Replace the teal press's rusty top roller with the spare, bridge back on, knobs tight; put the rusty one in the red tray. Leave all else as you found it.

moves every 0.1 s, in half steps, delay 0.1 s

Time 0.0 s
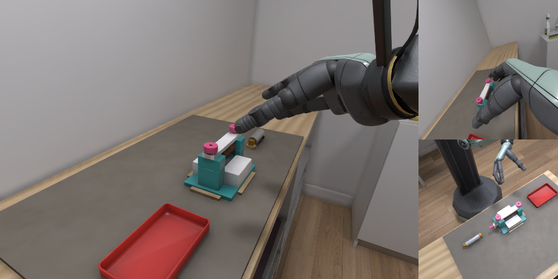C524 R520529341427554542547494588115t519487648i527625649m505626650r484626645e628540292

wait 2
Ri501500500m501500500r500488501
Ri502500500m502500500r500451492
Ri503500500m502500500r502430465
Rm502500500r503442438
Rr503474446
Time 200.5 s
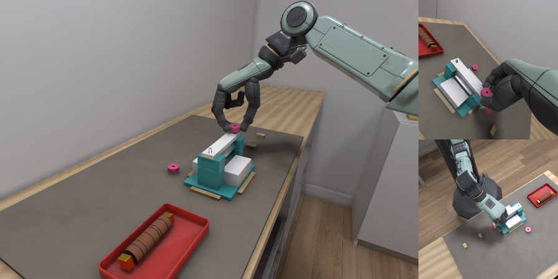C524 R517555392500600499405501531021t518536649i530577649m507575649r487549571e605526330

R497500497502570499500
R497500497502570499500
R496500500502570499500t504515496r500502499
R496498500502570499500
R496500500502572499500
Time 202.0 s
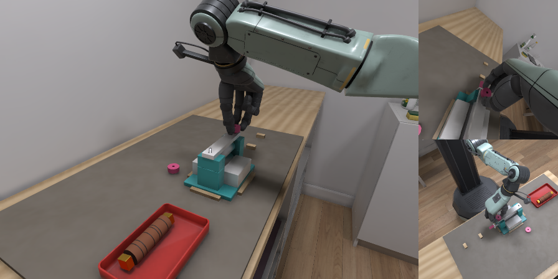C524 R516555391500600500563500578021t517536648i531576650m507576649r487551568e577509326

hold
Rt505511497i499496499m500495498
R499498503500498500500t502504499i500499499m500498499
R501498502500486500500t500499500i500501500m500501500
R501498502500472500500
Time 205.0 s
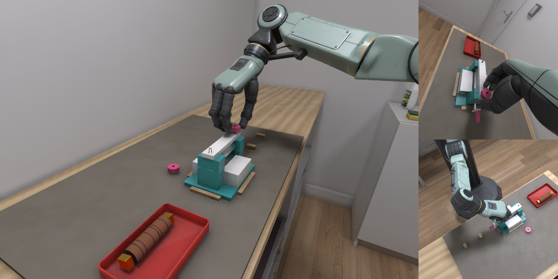C524 R516554391499600500418500442034t519530648i530582650m508582649r487548579e595509349

Rt500504500i500496500m500496500
hold
R500500500499502498500t500504500i500496500m500496500
R500500500499506498500t500499500i500496500m500496500
R500500500500514500500t500501500i501500500m499500500
R500500500500532500500t501507498i500498499m500498499r500500499
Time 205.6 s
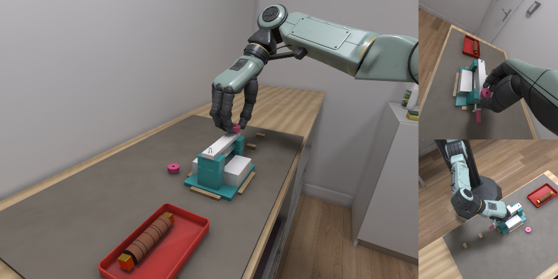C524 R516555391500600500415500447026t519532649i531577650m508577650r487548579e596510349

R500500500500550500500t501515497i499495498m500495498r500500496
R499500498501564502500i499494499
R499500498502574499500t503515496i499493498m499494498r500500496
R499500498500576500500t505516496i499492498m499494498r500500497
R497500497501576502500t507515496r500500497
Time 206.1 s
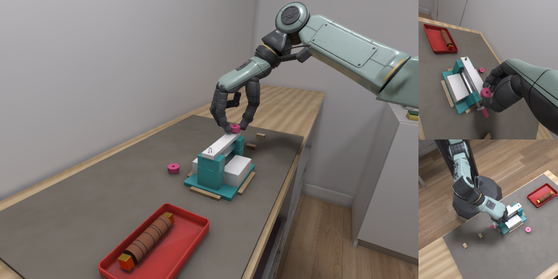C524 R517555392501600500400501499020t515536648i531576649m508575649r487548574e602520339

R497500497502574499500r500501497
R497500497502570499500t509516496r500501497
R497500497502568499500
R497500499502564499500t511516496r500501497
R498500501502550499500
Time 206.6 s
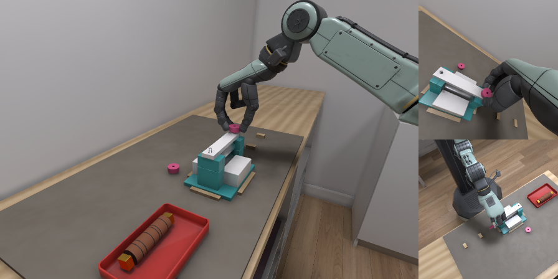C524 R516555391500600500425500566020t515536648i531574649m508576649r487550570e605528325

R498500501500526500500
R498500501t511516496m500493498r500502499
hold
hold
R497500499502516499500t511517496m500495498
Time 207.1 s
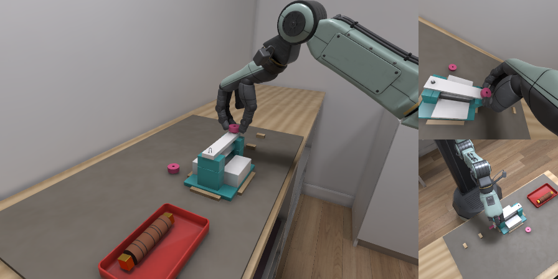C524 R517555391500600500432500574020t516536648i531575649m508574649r487552568e605528324

R497500499500534500500
R495500498500542500500
R495500498499542498500t512517495i498492497
R496500502501538497500
R499500503502532499500
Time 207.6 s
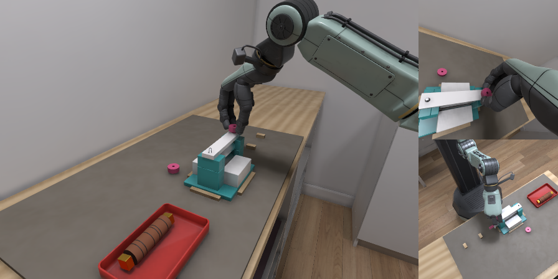C524 R516555391500600500462500592021t519535648i531574649m508576649r487552568e600527322

R498500501500520500500t508517495i498494498m500493497
hold
Rt502515496i498495499m500492497
hold
Rt501512497i499496499m500494498
Rt501504499i500499499m500498499
Rt501500500i500500499m500501500
Rt501500500i500501500
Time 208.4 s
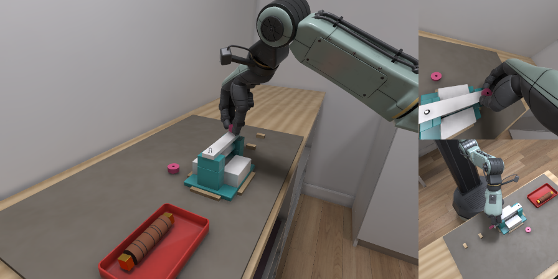C524 R516555391500600500470500595022t524535649i531575649m508577649r487552568e599526321

Rt500499500i500501500m500501500
R501498502500492500500i500501500m500501500
R500496500500480500500t500498500i500503500m500503500
R502492499500464500500t499493499i500508500m500507500r500498503
R502488499500452500500t497488500i500511501m500510501r500497507
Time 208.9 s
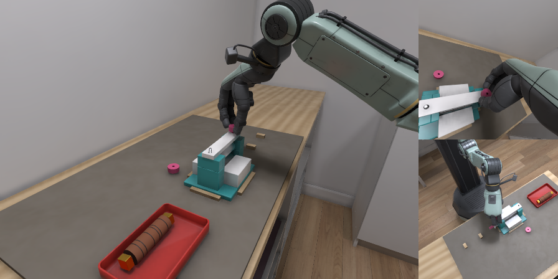C524 R516554391500600500455500589030t524531649i531579649m508581649r487552568e601527322

R500488500500452500500t497488500i500513501m500511500r500497508
R498488501500462500500t497492500i500509501m500508500r500499507
R486482497502482506500r500499505
R468478489505500511500i500502500
R444490479509512518500r500500502
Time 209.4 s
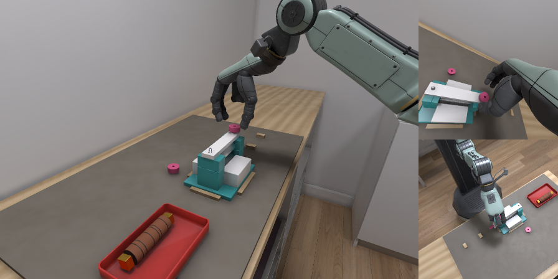C524 R513549391496600502434496575054t520519648i531592650m508593650r487548579e602527324

R425508474514518524500
R415530472513520527500
R411544473509520522500
R417554477501520513500
R428558482494518502500
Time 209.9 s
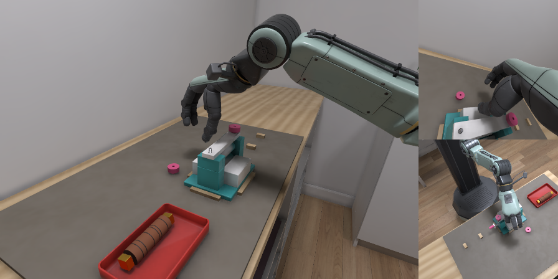C524 R490557384479597512451479584055t520519648i531593650m508593650r487549579e596526317

R442560485492516497500
R454558488493516499500
R471546492496512502500
R485530495499508503500
R495514498
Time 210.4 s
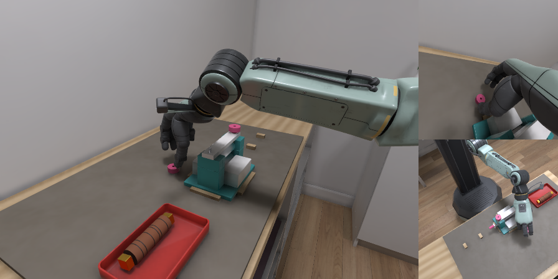C524 R479571381482598510461484591055t520519648i531593650m508593650r487549579e585518318

hold
R500500500
hold
R500502500499500498500t500502500i500498500m500499500
R500510500497500493500t500505500i500495500m500495500
R498520501492500486500t500508500i500492500m500492500
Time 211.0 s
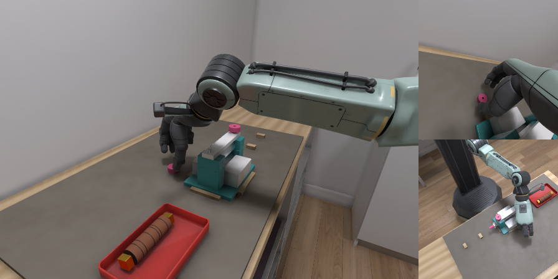C524 R479573381484598509461486591051t520521648i531591650m508591650r487549579e583517318

R497526503490500480500t499510500i500490500m500490500
R497526503489500479500t499510500i500489500m500489500
R496520502491500484500t500509500i500495500m500490500
R498514501494500490500t500507500i500495500m500495500
Rt500502500i500496500m500497500
